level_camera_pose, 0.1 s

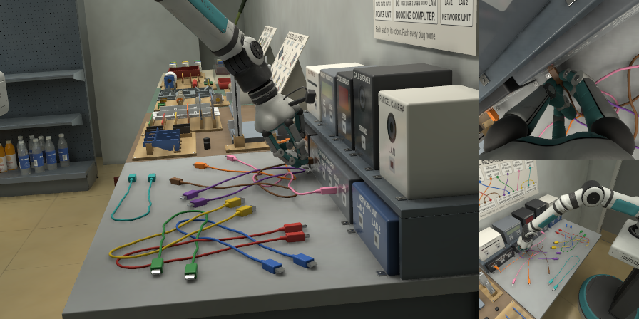R 109 334 1401, 44 90 3, -90 44 -6, 23, tips 0 28 100, 12 -3 149, 9 11 149, -10 12 149, -12 -4 149. Base. Camera 379, -2 23 97, 100 7 0
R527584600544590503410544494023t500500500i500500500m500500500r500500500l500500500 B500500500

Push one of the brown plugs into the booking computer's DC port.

R530583600546589503412546493012i498500498m497502498r504497497l501500498
